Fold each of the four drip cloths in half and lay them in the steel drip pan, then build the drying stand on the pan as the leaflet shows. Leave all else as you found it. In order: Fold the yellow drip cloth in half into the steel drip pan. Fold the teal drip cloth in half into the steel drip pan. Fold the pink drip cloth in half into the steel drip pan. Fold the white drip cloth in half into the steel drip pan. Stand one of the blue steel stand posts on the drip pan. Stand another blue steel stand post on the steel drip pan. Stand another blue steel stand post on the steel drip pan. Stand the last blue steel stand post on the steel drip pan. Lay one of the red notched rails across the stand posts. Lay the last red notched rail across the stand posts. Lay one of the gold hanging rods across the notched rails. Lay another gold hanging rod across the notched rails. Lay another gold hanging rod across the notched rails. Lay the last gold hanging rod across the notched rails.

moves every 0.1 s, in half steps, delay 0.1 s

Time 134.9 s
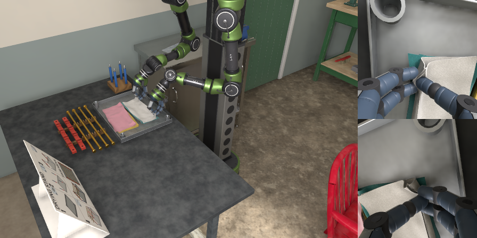C537 R439771662485598490591517538000t500499642i512510645m488509645e520716740 L467771622486598490418482446001t500509643i512490645m488492645e573723617

R500496500512500484500t500479504i500511502 L500496500512500484500t500514503i500489502m500486501
R505498503513500482500t500491501i500505501m500506501 L503498503513500482500t500506501i500495501m500494500
R508498506513500480500m500502500 L508498506513500482500
R513498509513500480500 L513498509513500480500
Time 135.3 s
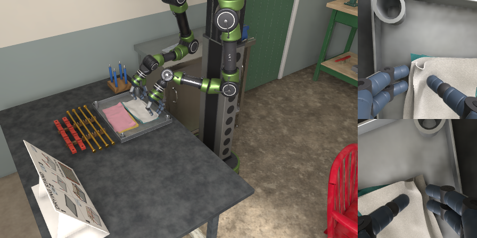C537 R440771663494600496592507538023t500479646i512520647m488520647e517718735 L467771623494600496417493445025t500522646i512480647m488480646e569724619

R515496508513500482500 L515496510513500482500
R515492510512500484500 L515492510512500484500
R513484509507500490500 L513482509507500490500
R510472507t500499500i500501500m500501500 L510472507t500501500i500499500m500499500
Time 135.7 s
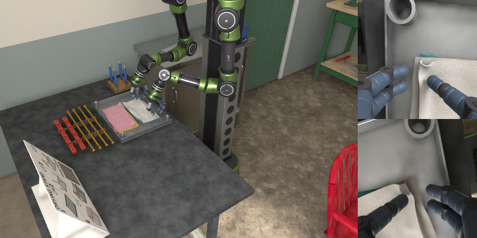C537 R442770664504600503592495539024t500479645i512520647m488520647e515720732 L469770624504600503417505445025t500522646i512480647m488480646e566724619

R507458504 L507458504
R502450501499500502500t500496500i500504500m500504500 L502450499499500502500t500503500i500497500m500497500
R489450497 L495450489497500503500t500503500
R474454491497502505500t500496500i500504500 L485454477497498503500t500504500i500496500m500496500
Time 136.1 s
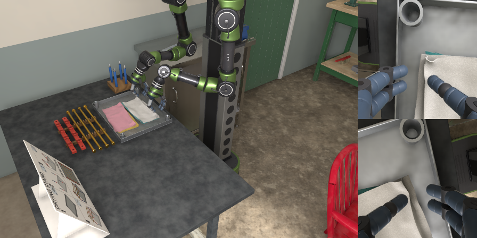C537 R442763665505600503592495539029t500476646i512522647m488523647e515720732 L470763625504600503417505445029t500524646i512477647m488477646e566724619

R459454487497504505500t500495500i500505500m500505500 L475454464497498503500t500505500i500495500m500495500
R447450484497506505500m500504500 L468450455497498505500
R443446483497506505500t500493500i500507500m500507500 L467448451497498505500t500507500i500493500m500493500
R443446483497506505500t500497500i500504500m500503500 L467446451497498505500t500503500i500496500m500496500
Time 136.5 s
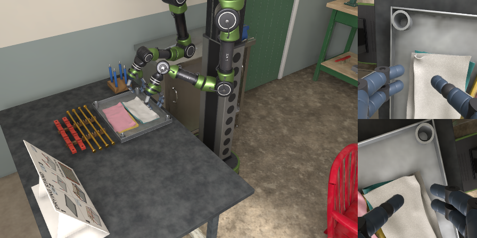C537 R436756663502600502593497537038t500472646i512527647m488527647e510722725 L466756619503600502417503444038t500528646i512473647m488473646e561724620

R449450483t500493500i500507500m500507500 L470450454t500506500i500493500m500493500
R457458487499504502500 L474456462497500503500
R471470492499502502500t500496500 L484472473t500504500
hold
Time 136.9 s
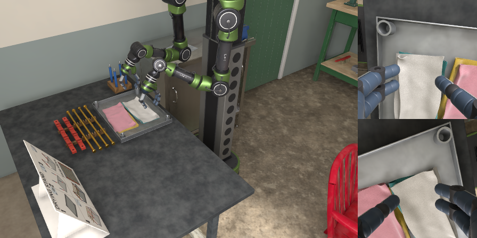C537 R427748660501600500594499534051t500465646i512533647m488533647e504723718 L461748611501600501418501443050t500534646i512467647m488467646e555724621

R498494501
hold
hold
hold
